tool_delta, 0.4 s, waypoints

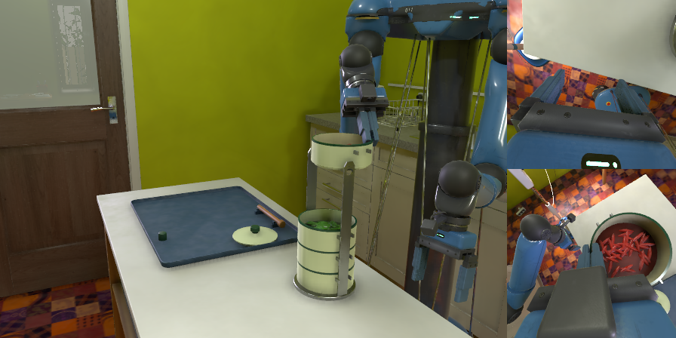R 253 190 931, 4 72 -69, -100 1 -5, 6. L 382 472 808, -12 99 -11, -49 4 87, 94. Base. Camera 533, 0 27 96, 100 0 0

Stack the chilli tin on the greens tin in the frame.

R495527522500501500494 L500500500 B500499500
